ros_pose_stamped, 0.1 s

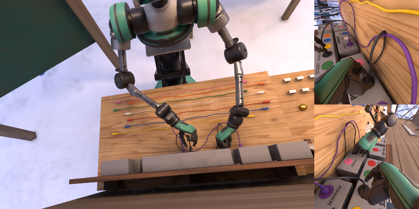R 646 47 162, 85 1 -53, 1 100 3, 12, tips 15 27 124, 15 66 125, 6 43 71, -10 40 64, -21 39 58. L 671 237 48, 80 15 -58, -7 99 16, 3, tips 15 -37 125, 16 -66 125, 6 -45 63, -10 -43 56, -22 -42 51. Base. Camera 750 26 1021, -37 -14 -92, 8 98 -18
right_pose: {position: {x: 0.6461, y: 0.0467, z: 0.1621}, orientation: {x: 0.014, y: 0.873, z: 0.011, w: 0.487}}
right_gripper: {position: 0.0119}
right_thumb: {thumb_x: 0.0151, thumb_y: 0.0273, thumb_z: 0.1242}
right_index: {index_x: 0.0155, index_y: 0.0658, index_z: 0.1248}
right_middle: {middle_x: 0.0062, middle_y: 0.0426, middle_z: 0.0705}
right_ring: {ring_x: -0.0101, ring_y: 0.0398, ring_z: 0.0638}
right_little: {little_x: -0.0215, little_y: 0.0393, little_z: 0.0578}
left_pose: {position: {x: 0.6710, y: 0.2373, z: 0.0485}, orientation: {x: 0.005, y: 0.888, z: 0.086, w: 0.451}}
left_gripper: {position: 0.0030}
left_thumb: {thumb_x: 0.0146, thumb_y: -0.0373, thumb_z: 0.1245}
left_index: {index_x: 0.0157, index_y: -0.0659, index_z: 0.1252}
left_middle: {middle_x: 0.0062, middle_y: -0.0448, middle_z: 0.0627}
left_ring: {ring_x: -0.0102, ring_y: -0.0431, ring_z: 0.0558}
left_little: {little_x: -0.0219, little_y: -0.0417, little_z: 0.0506}
base: {forward: 0.0000, left: 0.0000, turn_left: 0.000}

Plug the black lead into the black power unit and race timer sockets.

right_pose: {position: {x: 0.6384, y: 0.0469, z: 0.1638}, orientation: {x: 0.014, y: 0.873, z: 0.011, w: 0.487}}
right_gripper: {position: 0.0118}
right_thumb: {thumb_x: 0.0151, thumb_y: 0.0276, thumb_z: 0.1242}
right_index: {index_x: 0.0146, index_y: 0.0674, index_z: 0.1250}
right_middle: {middle_x: 0.0062, middle_y: 0.0426, middle_z: 0.0725}
right_ring: {ring_x: -0.0101, ring_y: 0.0407, ring_z: 0.0659}
right_little: {little_x: -0.0208, little_y: 0.0386, little_z: 0.0593}
left_pose: {position: {x: 0.6639, y: 0.2384, z: 0.0500}, orientation: {x: 0.003, y: 0.889, z: 0.087, w: 0.451}}
left_gripper: {position: 0.0075}
left_thumb: {thumb_x: 0.0152, thumb_y: -0.0314, thumb_z: 0.1246}
left_index: {index_x: 0.0159, index_y: -0.0692, index_z: 0.1252}
left_middle: {middle_x: 0.0062, middle_y: -0.0442, middle_z: 0.0647}
left_ring: {ring_x: -0.0107, ring_y: -0.0434, ring_z: 0.0563}
left_little: {little_x: -0.0211, little_y: -0.0420, little_z: 0.0509}
base: {forward: 0.0001, left: 0.0000, turn_left: 0.000}
